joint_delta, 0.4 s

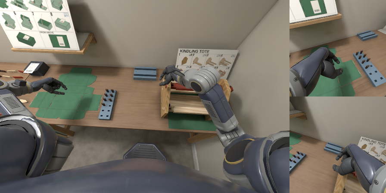R joints 47 38 -68 124 32 -83 55, 446 -60 1170, 5 46 -88, 100 0 6, 8, tips 15 30 124, 16 63 125, 7 43 74, -10 40 66, -21 39 59. L joints 76 45 -25 62 64 -97 -34, 415 515 1071, 0 -50 -87, -100 0 0, 9, tips 15 -30 125, 15 -63 126, 6 -44 75, -10 -40 66, -22 -39 60. Torso joints 760. Base. Head 4 60. Camera 100 6 1604, 50 3 -87, 6 -100 0

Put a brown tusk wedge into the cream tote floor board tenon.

R343462446432342552622499t500500500i500500500m500500499r500500500l500500499 Lt500500500i500500500m500500500r500500500l500500500 B500500500 E499500
